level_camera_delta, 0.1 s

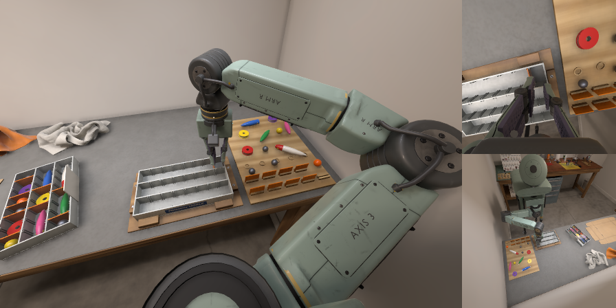R -39 380 358, 0 100 0, 100 0 0, 16. Base. Head -14 46. Camera 1262, 0 72 69, 100 0 0

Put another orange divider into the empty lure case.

R523499491499534500500 B500500500 E500500
